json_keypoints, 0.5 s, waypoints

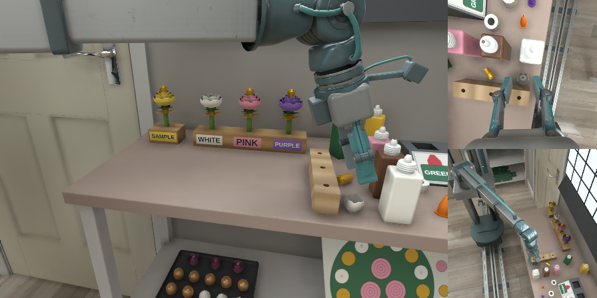R 846 403 880, 34 6 -94, 17 -98 0, 40. Base. Camera 737 -37 1077, -22 90 -38, 97 23 -1
{"arm": {"points": [805.9, 394.9, 992.8, 841.0, 432.0, 880.1, 851.4, 373.0, 879.8]}, "base": [0.0, 0.0, 0.000]}

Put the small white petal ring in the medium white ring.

{"arm": {"points": [806.5, 394.7, 948.5, 841.6, 431.8, 835.9, 852.1, 372.7, 835.7]}}
